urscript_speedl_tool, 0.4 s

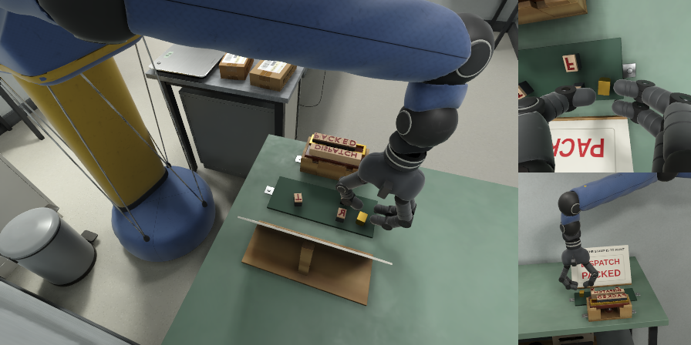R 209 542 334, -8 100 4, 86 9 -51, 21, tips 0 -23 159, 15 21 161, -15 21 160. Base. Camera 589, -4 76 64, 100 5 0

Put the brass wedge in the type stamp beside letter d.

speedl(in_tool([0.000, -0.002, 0.039, 0.00, 0.00, 0.00]), a=5)
rq_move(219)
set_thumb([0.000, 0.000, 0.000])
set_index([0.000, 0.000, 0.000])
set_middle([0.000, 0.000, 0.000])
set_base([0.000, 0.000, 0.000])
